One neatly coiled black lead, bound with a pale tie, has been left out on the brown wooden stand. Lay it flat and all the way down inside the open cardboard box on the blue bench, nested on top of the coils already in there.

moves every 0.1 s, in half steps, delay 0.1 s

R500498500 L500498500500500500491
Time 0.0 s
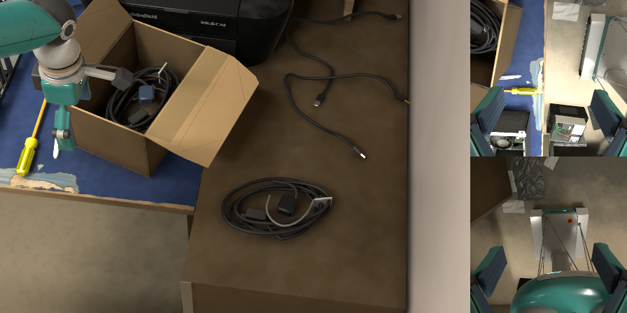C554 R492748324500600500486500401096e432685284 L431754452500600500486500401096e394668397

L514502498500498500500
L537508495502492500482
L566514492504486501500
L590522492504482499482
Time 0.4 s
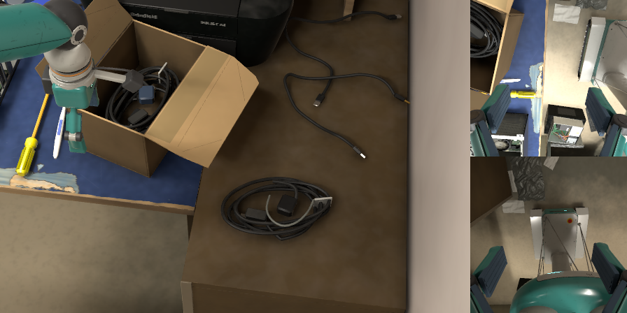C554 R492748324500600500486500401096e432685285 L439756451499600501492501400078e397669400

L600526489504478499500
L605528488504476499487
L605526488504478499500
L605526488504478499487
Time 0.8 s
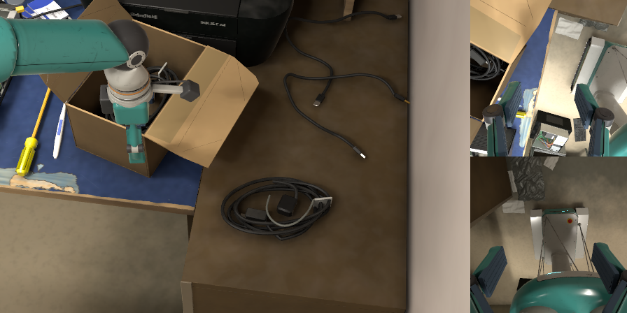C554 R492749324500600500486500401096e432685284 L462762449499600504509505400060e409675407

L605526488506476499500
L605526488506476499487
L605528488506476501500
L602532489506476501500
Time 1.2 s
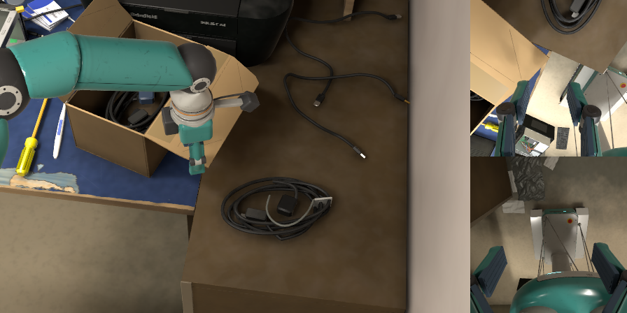C554 R492749324500600500486500401096e432685284 L485768446497600509527509404042e427685411

L595544496506474501500
L582560505508470501500
L552576515508468501500
L521588527508468503500
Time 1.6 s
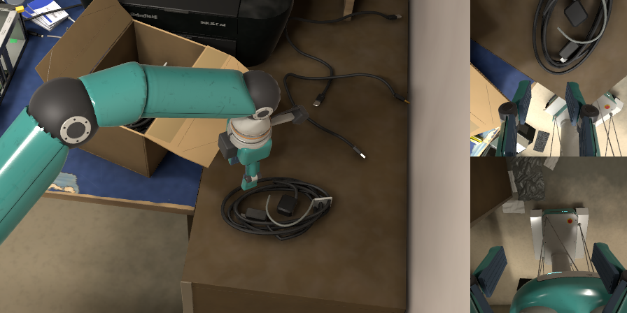C554 R492749324500600500486500401096e432685284 L503782446492599512547515413042e444701412

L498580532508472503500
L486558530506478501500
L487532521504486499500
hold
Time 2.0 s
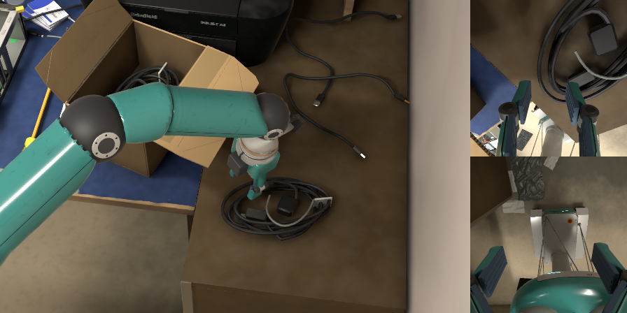C554 R492749324500600500486500401096e432685285 L502795452488598515561519423042e448710415

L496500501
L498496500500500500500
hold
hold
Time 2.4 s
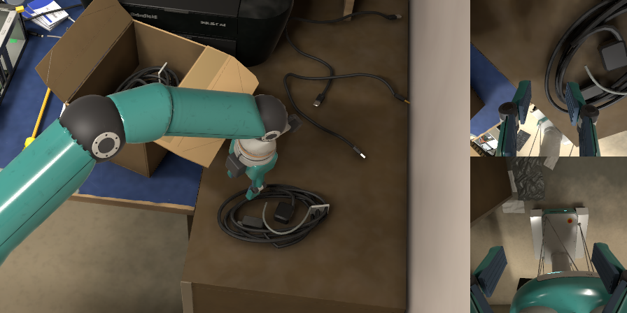C554 R492749324500600500486500401096e432685285 L502795452488598515561519423042e448710415

hold
hold
L501498494498508498508
L502498486494516497500
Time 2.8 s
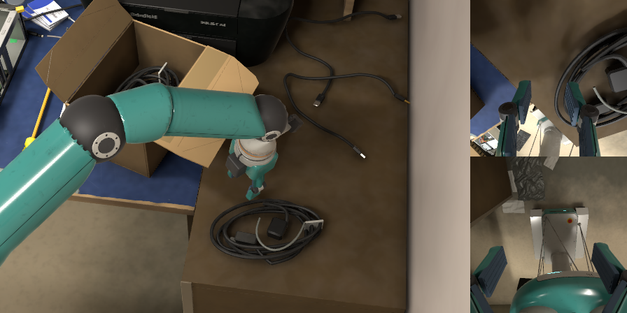C554 R492749324500600500486500401096e432685285 L502796451489598515559518422042e448710415

L503502478493524495500
L504508472491530493500
L504516472489530494500
L503524478490528497500
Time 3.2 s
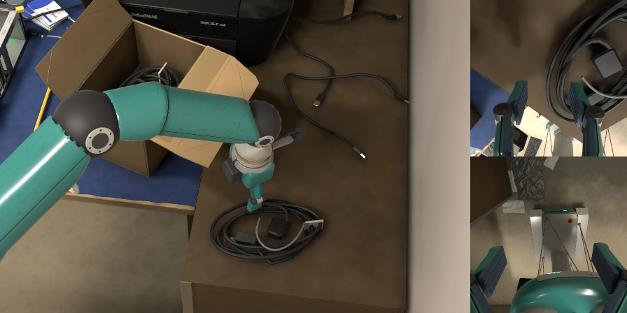C554 R492749324500600500486500401096e432685285 L503798446496599510542511410050e446707415

L500536488492518497500
L499542496
L500540502
L500534502
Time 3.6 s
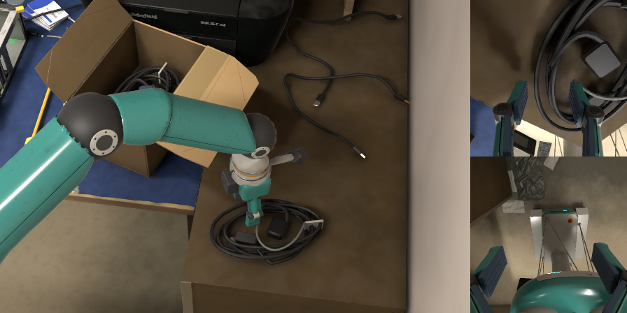C554 R492749324500600500486500401096e432685285 L503807444497600506535507407050e448711417

L498518502
hold
L498498500
hold
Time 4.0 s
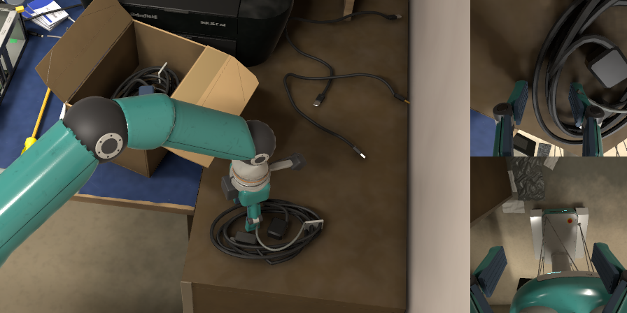C554 R492749324500600500486500401096e432685285 L503810445497600506535507407050e448713417

hold
hold
L500494500
L498494502
hold
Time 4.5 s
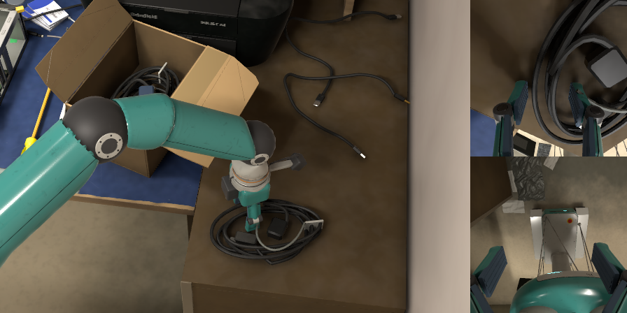C554 R492749324500600500486500401096e432685285 L503809445497600507535507407050e448712417

hold
hold
L500496500500502500460
L500496500500502500460
L500498500500500500460
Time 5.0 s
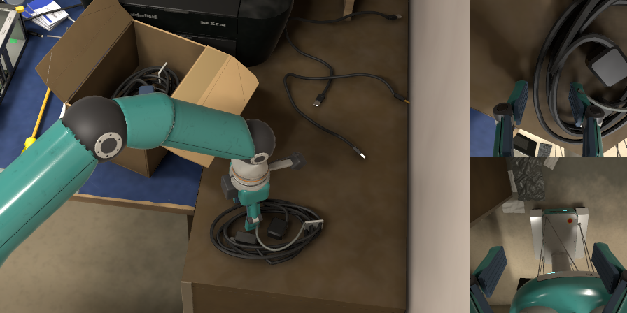C554 R492749324500600500486500401096e432685285 L503809445497600506534507406049e448712417

hold
L498498500500500500460
hold
hold
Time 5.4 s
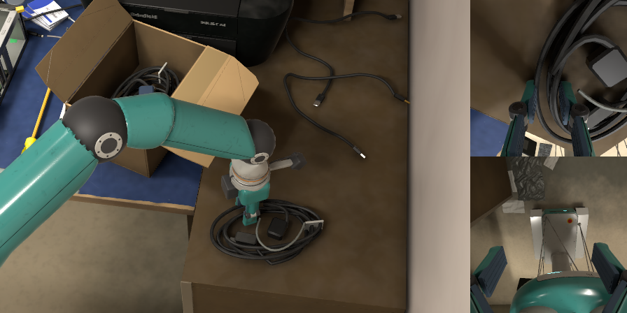C554 R492749324500600500486500401096e432685285 L503809445498600506535507406026e448712417

hold
L502486500500496500500
L508462503502488500500
L513432510502478500500
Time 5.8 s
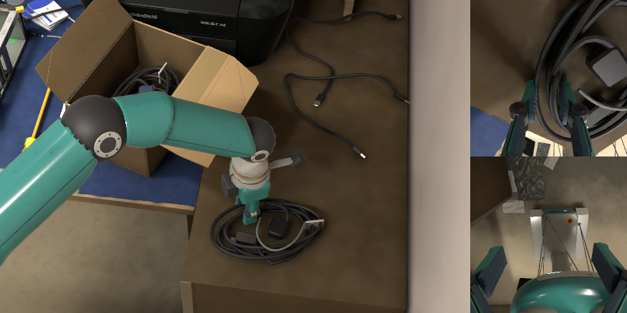C554 R492749324500600500486500401096e432685285 L503806445497600507539507408025e448711416

L513406512500470500500
L504392517500466500500
L493392521500464500500
L478398529498464498500
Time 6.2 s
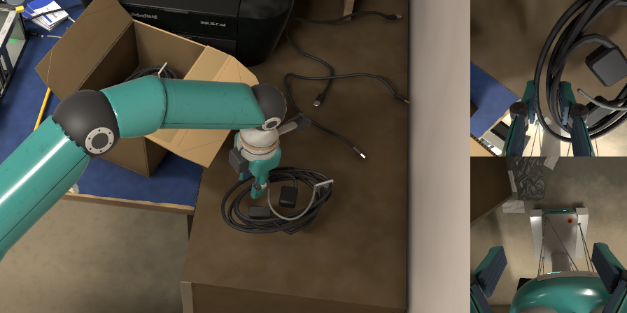C554 R492749324500600500486500401096e432685285 L505785449495600506560508420025e445705415

L461408539498464500500
L443424549500466500500
L430444557500468500500
L419464562500472500500
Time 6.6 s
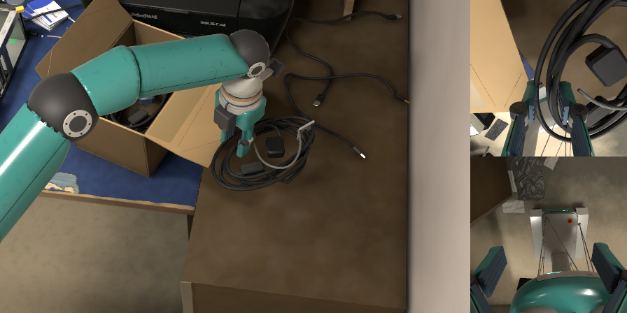C554 R492749324500600500486500401096e432685285 L493768459494600504579507439025e437698417

L415478565500476500500
L415486565500478500500
L415492565500480500500
L414498567500482500500
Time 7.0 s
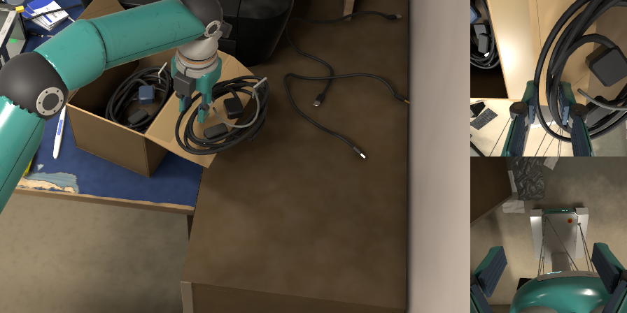C554 R492749324500600500486500401096e432685285 L475766474494600503588507453025e427695422

L413502567500482500500
L414502567500482500500
L415504565502484500500
L415510561502484500500
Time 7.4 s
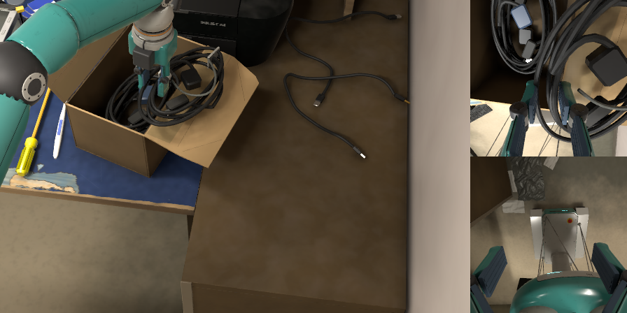C554 R492749324500600500486500401096e432685285 L456767488493600502594507466025e420697428

L418512560500484500500
L431512549500488500500
L451508536502492500500
L473504519
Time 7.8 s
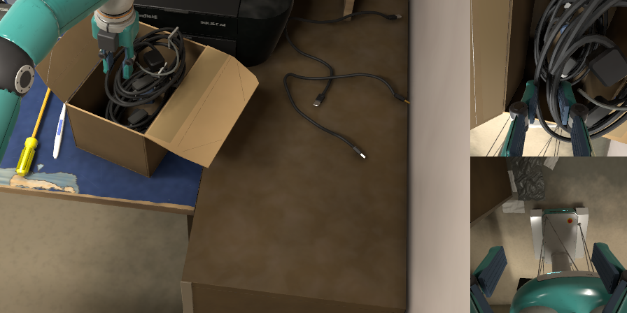C554 R492749324500600500486500401096e432685285 L441770499493600502596507475025e414701434

L489498507500498500500
hold
hold
hold
L498518502500500498500
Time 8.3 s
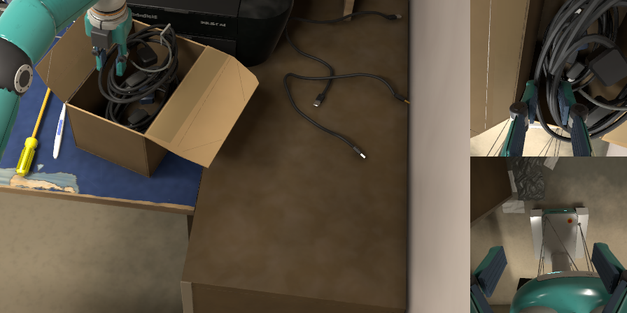C554 R492749324500600500486500401096e432685285 L440770500493600502597507476025e414702435

L498542502
L498562502500500498500
L498568502
L498560500
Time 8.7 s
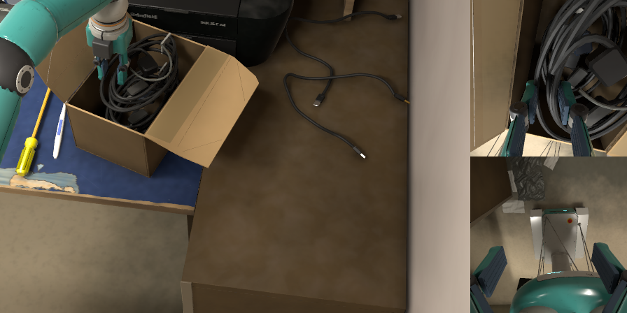C554 R492749324500600500486500401096e432685285 L439781501494600501597507476025e414706437

L500548500
L500532500
L500522500
L498510500
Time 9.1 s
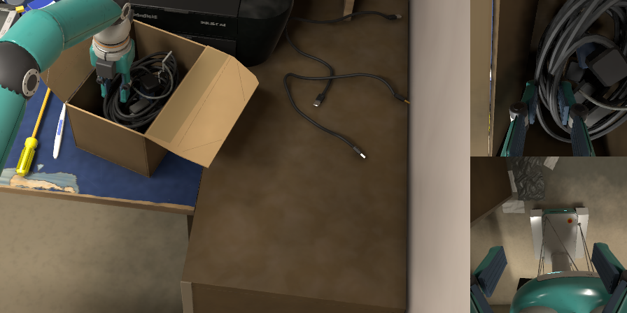C554 R492749324500600500486500401096e432685285 L439791501494600502597507476025e415709438

hold
hold
hold
L500498500500500500500
hold
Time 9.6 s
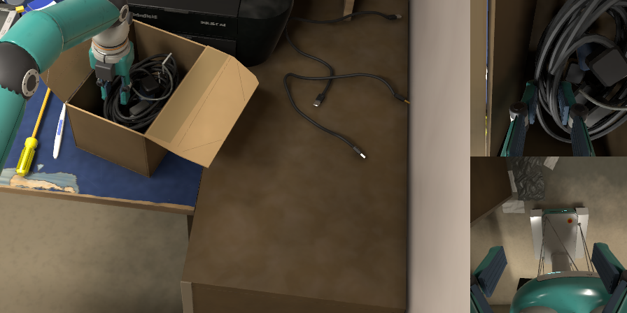C554 R492749324500600500486500401096e432685285 L439792501495600501597505475025e414709438

hold
hold
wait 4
L500498500500500500510
hold
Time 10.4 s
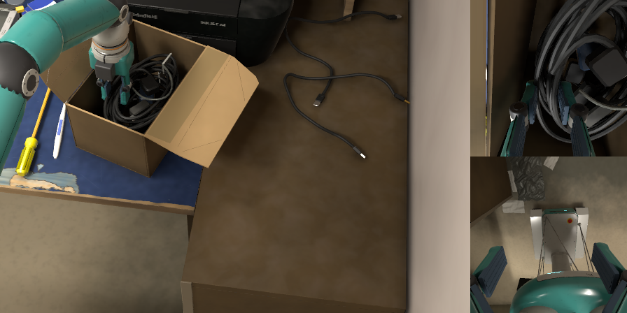C554 R492749324500600500486500401096e432685285 L439792501495600501597505475025e414709438

hold
hold
L498492500
L498474500502500502500
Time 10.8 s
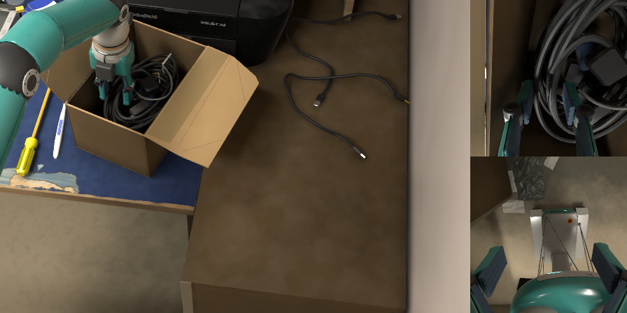C554 R492749324500600500486500401096e432685285 L439792501495600501597505475035e414709438

L500450500501500504500
L500424498
L499410496
L498410488
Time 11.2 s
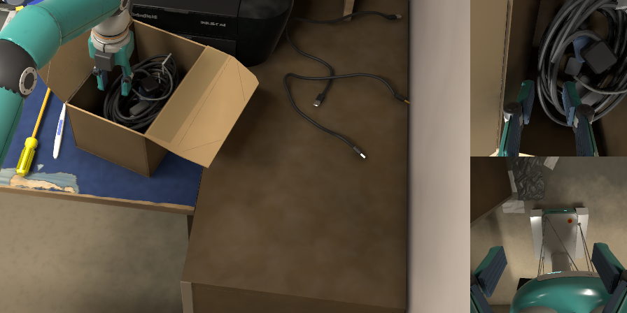C554 R492749324500600500486500401096e432685285 L439779500493600502597507475035e414703435

L495416477
L494426457
L491438442
L493454449
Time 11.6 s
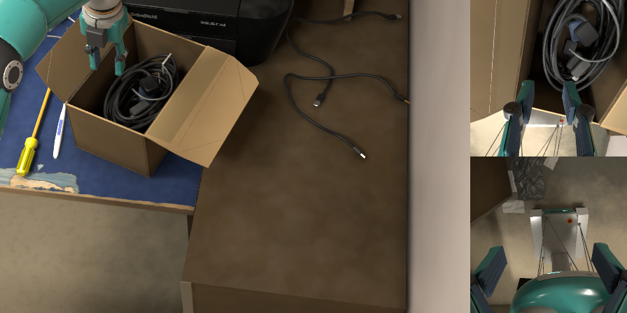C554 R492749324500600500486500401096e432685285 L438762493494600502597507475035e410691427

L495472465
L496488483
L499496496
hold
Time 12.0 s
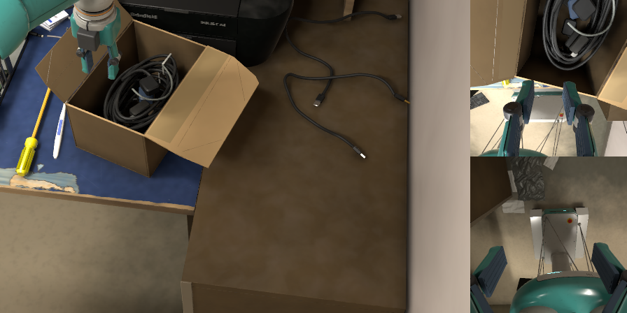C554 R492749324500600500486500401096e432685285 L437757487493600502597507475035e409686423

hold
hold
hold
hold
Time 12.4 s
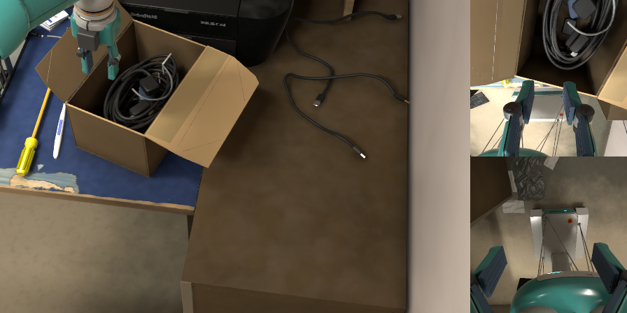C554 R492749324500600500486500401096e432685285 L437757487493600502597507475035e409686423

hold
hold
hold
hold
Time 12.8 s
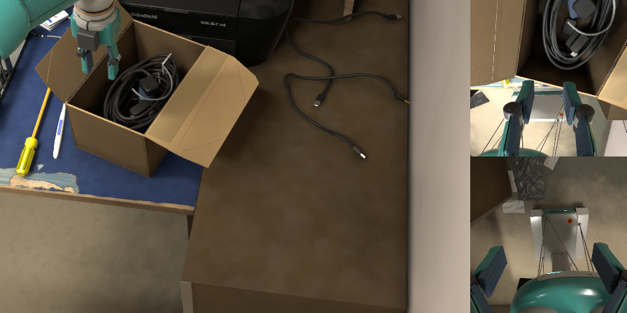C554 R492749324500600500486500401096e432685285 L437757487493600502597507475035e409686423

hold
hold
hold
hold
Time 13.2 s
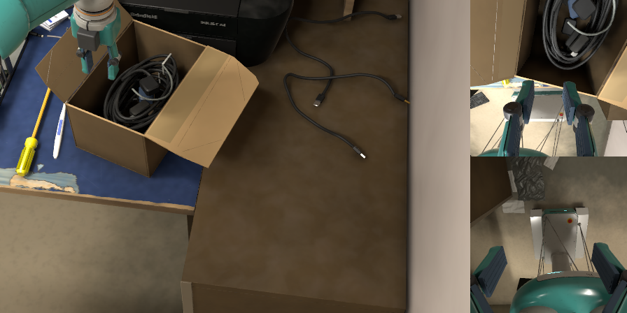C554 R492749324500600500486500401096e432685285 L437757487493600502597507475035e409686423

done
